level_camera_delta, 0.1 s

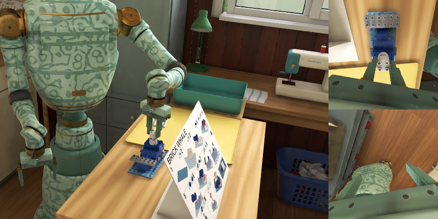R -428 866 1126, 0 100 0, -92 0 -39, 110. L 6 660 1184, 0 100 1, -82 -1 57, 30. Base. Camera 1579, 3 43 90, 100 -7 0

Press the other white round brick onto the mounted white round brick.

L500502501500500500470 B500500500
